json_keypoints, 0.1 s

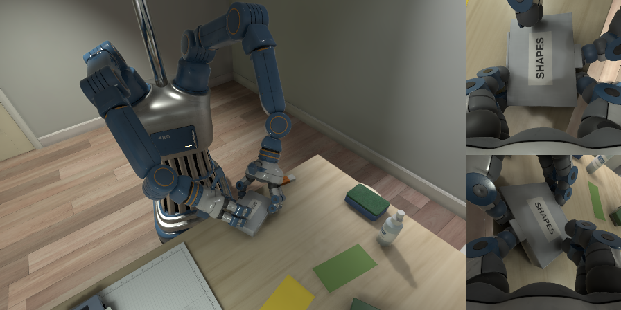R 665 136 41, 21 80 -56, 89 9 45, 53, tips 0 -40 116, 15 36 118, -14 36 118. L 642 200 27, 49 -45 -75, -74 -67 -8, 75, tips 0 47 116, 15 -51 117, -15 -51 117. Camera 1069 47 608, -73 16 -67, 27 96 -6
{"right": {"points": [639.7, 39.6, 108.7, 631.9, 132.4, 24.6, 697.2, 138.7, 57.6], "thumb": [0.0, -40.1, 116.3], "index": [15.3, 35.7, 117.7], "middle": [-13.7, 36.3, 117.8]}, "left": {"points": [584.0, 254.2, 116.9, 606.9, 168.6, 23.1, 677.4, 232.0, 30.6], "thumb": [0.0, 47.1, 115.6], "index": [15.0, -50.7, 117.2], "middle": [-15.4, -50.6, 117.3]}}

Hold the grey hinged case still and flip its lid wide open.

{"right": {"points": [643.4, 40.8, 114.3, 640.8, 135.9, 35.4, 695.5, 138.7, 59.5], "thumb": [0.0, -37.6, 115.8], "index": [15.3, 35.9, 117.8], "middle": [-15.5, 34.8, 117.3]}, "left": {"points": [581.5, 251.0, 114.2, 610.7, 171.6, 20.0, 670.3, 224.8, 28.0], "thumb": [0.0, 24.6, 110.6], "index": [14.5, -28.7, 114.2], "middle": [-15.2, -29.7, 115.2]}}
